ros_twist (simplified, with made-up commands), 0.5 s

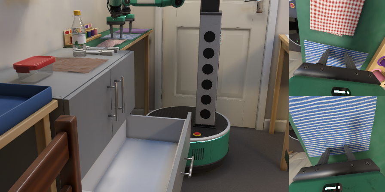R 459 -199 820, 0 0 -100, 100 0 0, 50. L 466 6 819, -1 0 -100, 100 1 -1, 50. Base. Camera -172 2040 1127, 21 -92 -32, -98 -22 0

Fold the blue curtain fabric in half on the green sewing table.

right_twist: {linear: {x: -0.001, y: -0.001, z: -0.011}, angular: {x: 0.00, y: 0.00, z: 0.00}}
right_gripper: {position: 0.050}
left_twist: {linear: {x: 0.001, y: 0.000, z: -0.012}, angular: {x: 0.00, y: 0.00, z: 0.00}}
left_gripper: {position: 0.050}
cmd_vel: {linear: {x: 0.000, y: 0.000}, angular: {z: 0.000}}
